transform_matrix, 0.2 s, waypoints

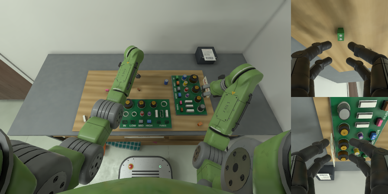R 467 -340 145, 34 0 -94, -1 100 0, 37, tips 18 -27 146, 18 26 146, -18 26 147, -18 -26 147. L 628 155 64, 17 40 -90, -91 41 1, 30, tips 18 23 147, 18 -23 147, -18 -23 146, -18 22 146. Base. Head 0 60. Camera 100 -1 741, 50 0 -87, 0 -100 0
right matrix: -0.940 -0.007 0.342 0.467 -0.006 1.000 0.003 -0.340 -0.342 0.000 -0.940 0.145; gripper: 0.037; thumb: 0.018 -0.027 0.146; index: 0.018 0.026 0.146; middle: -0.018 0.026 0.147; ring: -0.018 -0.026 0.147
left matrix: -0.376 -0.910 0.173 0.628 -0.818 0.414 0.399 0.155 -0.435 0.009 -0.901 0.064; gripper: 0.030; thumb: 0.018 0.023 0.147; index: 0.018 -0.023 0.147; middle: -0.018 -0.023 0.146; ring: -0.018 0.022 0.146
base: 0.000 0.000 0.000
head: 0.001 1.049

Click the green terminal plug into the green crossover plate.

right matrix: -0.940 -0.007 0.342 0.468 -0.007 1.000 0.000 -0.340 -0.342 -0.002 -0.940 0.144
left matrix: -0.376 -0.910 0.175 0.628 -0.818 0.415 0.398 0.154 -0.435 0.006 -0.900 0.063; thumb: 0.018 0.024 0.146; index: 0.018 -0.023 0.146; ring: -0.018 0.023 0.146
